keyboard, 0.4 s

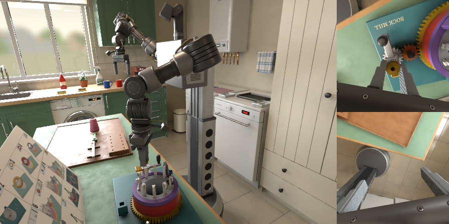R -320 135 1330, 0 100 0, -82 0 57, 110. L -106 396 638, 0 100 0, -18 1 -98, 26. Base. Camera 482, -1 31 95, 100 4 0

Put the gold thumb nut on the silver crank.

L> f4 x26
